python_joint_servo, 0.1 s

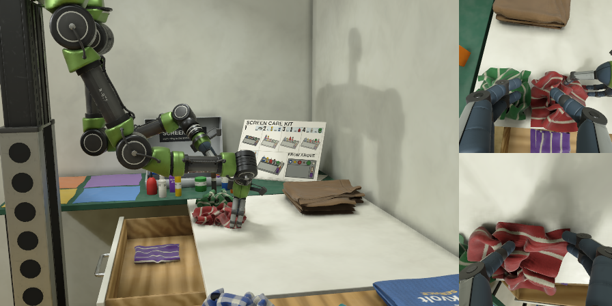R joints -5 17 69 53 -81 103, 549 -59 825, -12 23 -96, -22 -95 -20, 78, tips 0 -42 146, 12 49 143, -12 57 144. L joints -11 -8 119 35 -76 91, 512 92 962, 53 0 -85, 0 -100 0, 45, tips 0 32 145, 12 -30 147, -12 -30 147. Torso joints 699. Base. Camera 307 -1677 1326, 13 98 -17, 99 -14 -2
right.servo_j([-0.085, 0.289, 1.200, 0.923, -1.407, 1.803])
right.gripper.move(0.078)
right.move_thumb(0.000, -0.042, 0.146)
right.move_index(0.012, 0.049, 0.143)
right.move_middle(-0.012, 0.057, 0.144)
left.servo_j([-0.186, -0.141, 2.080, 0.615, -1.319, 1.590])
left.gripper.move(0.045)
left.move_thumb(0.000, 0.032, 0.145)
left.move_index(0.012, -0.030, 0.147)
left.move_middle(-0.012, -0.030, 0.147)
torso.move(0.699)
base.move(0.000, 0.000, 0.000)

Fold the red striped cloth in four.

right.servo_j([-0.085, 0.284, 1.209, 0.895, -1.415, 1.816])
right.gripper.move(0.057)
right.move_thumb(0.000, -0.030, 0.144)
right.move_index(0.012, 0.035, 0.146)
right.move_middle(-0.012, 0.040, 0.146)
left.servo_j([-0.186, -0.139, 2.082, 0.614, -1.321, 1.591])
left.move_index(0.012, -0.031, 0.147)
